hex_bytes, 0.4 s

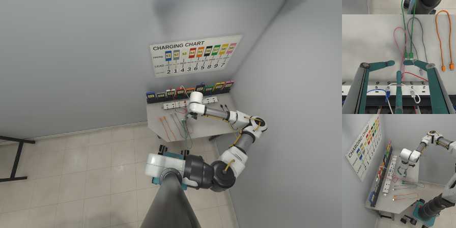R 151 988 366, 0 100 -1, -93 0 36, 30, tips 0 -21 200, 18 11 200, -19 11 200. Base. Camera 1079, 0 93 36, 100 0 0

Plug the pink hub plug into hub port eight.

7FD7F583B800800800D48800800800800800800800800800800800800
